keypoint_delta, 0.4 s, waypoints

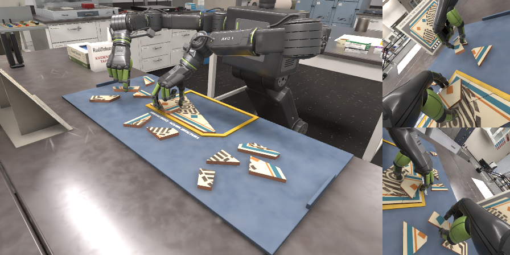R -222 330 868, 0 100 -1, 4 -1 -100, 11, tips 15 29 124, 15 65 125, 6 45 62, -10 42 56, -22 41 51. L -65 362 801, -2 100 -1, 94 2 33, 63, tips 15 -8 125, 23 -86 126, 6 -86 125, -10 -40 66, -21 -40 59. Base. Camera 399, 1 49 87, 100 -2 0

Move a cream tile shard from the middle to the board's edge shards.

R500500500500500489499500511t501512497i501488497m500500500r500500500l501499501 L500500500470499489531500511t500485500i500516500m500517500r500500500l500500500 B500500500
